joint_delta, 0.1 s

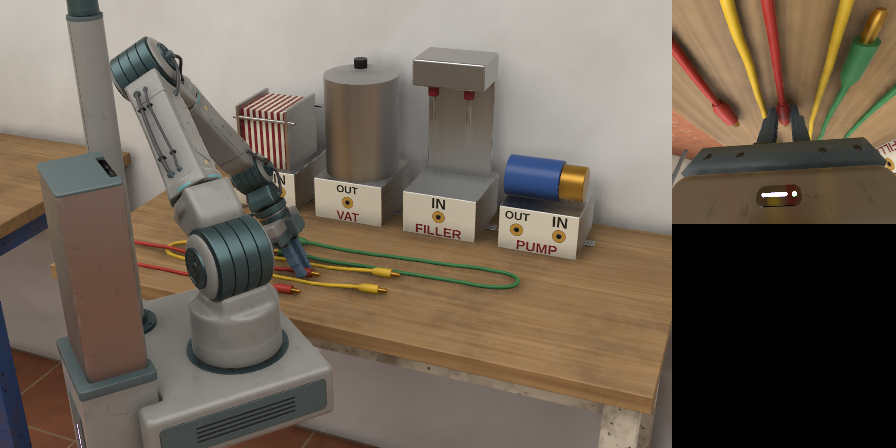R joints -98 50 -43 116 11 35 102, 325 325 17, 30 -35 -89, 75 66 -1, 17. Torso joints 529. Base. Camera -342 -1185 898, 40 81 -43, 89 -46 -3

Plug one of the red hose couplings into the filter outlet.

R479468481501475519487483 B500500500
